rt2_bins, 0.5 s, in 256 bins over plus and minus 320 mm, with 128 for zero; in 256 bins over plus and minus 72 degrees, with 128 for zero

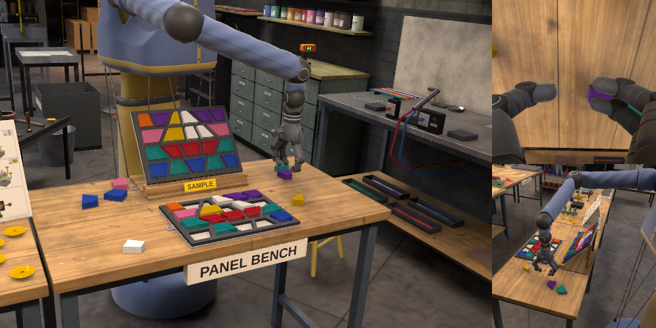R 769 20 64, -1 0 -100, -97 26 1, 46, tips 0 -35 159, 15 34 160, -15 34 161. Base. Camera 1917 -1290 693, -68 65 -34, 68 74 6

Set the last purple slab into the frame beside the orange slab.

0 112 147 121 128 128 127 178 128 128 128 128 128 128 128 128 128 128 128 128
